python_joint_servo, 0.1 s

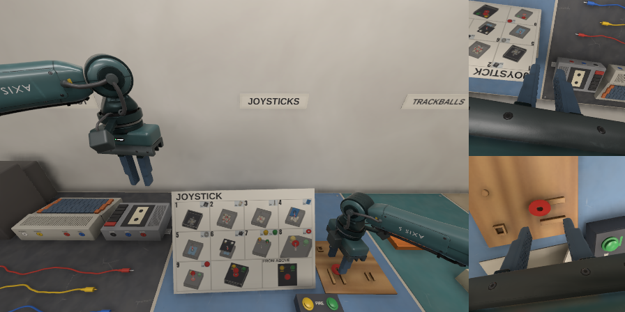R joints 58 55 -79 90 -104 80 120, 440 -313 65, -11 2 -99, -99 -8 11, 44. L joints 120 45 -105 102 -68 93 -130, 442 203 379, 0 1 -100, 9 100 1, 21. Torso joints 500. Base. Camera 120 0 629, 86 0 -51, 0 -100 0
right.servo_j([1.019, 0.957, -1.375, 1.574, -1.807, 1.395, 2.101])
right.gripper.move(0.044)
left.servo_j([2.097, 0.786, -1.826, 1.779, -1.193, 1.626, -2.274])
left.gripper.move(0.021)
torso.move(0.500)
base.move(0.000, 0.000, 0.000)

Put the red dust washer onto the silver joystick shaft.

right.servo_j([1.006, 0.927, -1.381, 1.530, -1.826, 1.372, 2.096])
